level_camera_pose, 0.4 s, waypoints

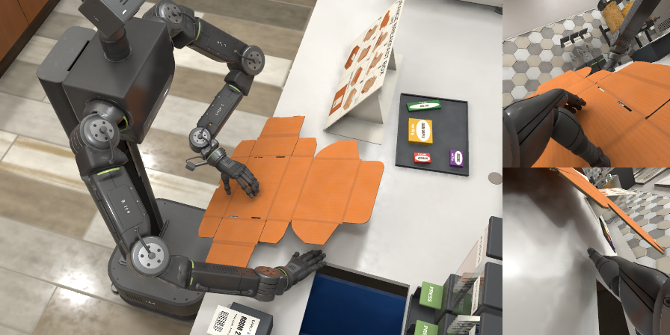R 92 1441 607, 32 95 -5, 57 -15 81, 23, tips 47 87 62, 22 118 85, 3 128 86, -15 123 81, -33 101 74. L -80 1418 875, 31 82 -48, -75 52 42, 81, tips 13 11 103, 18 -89 104, 3 -90 106, -11 -90 102, -24 -88 86. Base. Camera 2323, -3 83 56, 100 3 0
R523860402532595495557485581023t500500500i500500500m500500500r500500500l500500500 L480854469531582452425552542081t500500500i500500500m500500500r500500500l500500500 B500500500

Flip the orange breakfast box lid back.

R533864418542590506551470581023t499500500i500502497m500501500r500501499l500501498 L480855469527584454424548543081t499500500m500501499 B500499500
